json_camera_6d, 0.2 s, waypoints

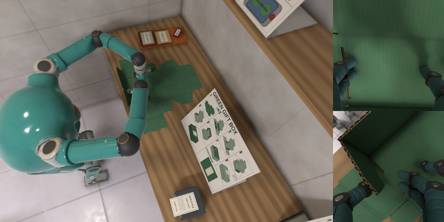R -134 -46 1244, -6 28 96, 31 -91 28, 34, tips 0 -27 146, 12 24 147, -12 24 147. L -148 -162 1344, -1 46 89, 33 84 -43, 113, tips 0 65 145, 12 -64 147, -12 -65 146. Base. Camera 1979, 3 -47 -88
{"right": {"position": [-0.134, -0.046, 1.244], "rotation": [-0.948, -0.316, 0.030, 0.311, -0.907, 0.284], "gripper": 0.034, "thumb": [0.000, -0.027, 0.146], "index": [0.012, 0.024, 0.147], "middle": [-0.012, 0.024, 0.147]}, "left": {"position": [-0.148, -0.162, 1.344], "rotation": [0.943, -0.291, 0.164, 0.334, 0.837, -0.434], "gripper": 0.113, "thumb": [0.000, 0.065, 0.145], "index": [0.012, -0.064, 0.147], "middle": [-0.012, -0.065, 0.146]}, "base": [0.000, 0.000, 0.000]}

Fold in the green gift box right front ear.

{"right": {"position": [-0.151, -0.076, 1.257], "rotation": [-0.993, -0.085, -0.082, 0.061, -0.963, 0.263], "gripper": 0.032, "thumb": [0.000, -0.025, 0.145], "index": [0.012, 0.024, 0.147], "middle": [-0.012, 0.024, 0.147]}, "left": {"position": [-0.151, -0.155, 1.358], "rotation": [0.945, -0.278, 0.171, 0.324, 0.855, -0.404], "gripper": 0.098, "thumb": [0.000, 0.062, 0.147], "index": [0.012, -0.064, 0.147], "middle": [-0.012, -0.059, 0.148]}, "base": [0.000, 0.000, 0.000]}
